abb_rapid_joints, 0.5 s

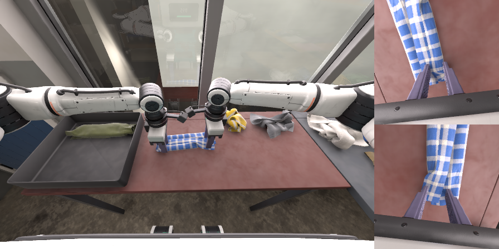R joints 87 28 -97 99 83 -82 -19, 457 -92 816, 4 0 -100, 100 2 4, 43. L joints 87 30 -97 105 83 -82 -13, 431 95 815, 4 0 -100, -100 -2 -4, 31. Torso joints 311. Base. Head 0 49. Camera 148 0 1277, 66 0 -75, 0 -100 0
T_ROB_R: MoveAbsJ [86.5,27.6,-96.6,98.6,83.2,-81.7,-19.2], vmax, fine, tool0;
T_ROB_R: g_MoveTo 42.8;
T_ROB_L: MoveAbsJ [86.6,29.7,-97.1,104.8,82.6,-81.6,-13.0], vmax, fine, tool0;
T_ROB_L: g_MoveTo 30.8;
Set_torso [310.6];
Set_base [0.0,0.0,0.0];
Set_head [-0.1,48.7];

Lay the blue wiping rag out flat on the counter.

T_ROB_R: MoveAbsJ [86.2,26.9,-96.5,96.6,83.5,-81.6,-20.6], vmax, fine, tool0;
T_ROB_R: g_MoveTo 54.6;
T_ROB_L: MoveAbsJ [86.3,29.0,-96.9,101.9,83.4,-81.7,-15.3], vmax, fine, tool0;
T_ROB_L: g_MoveTo 54.7;
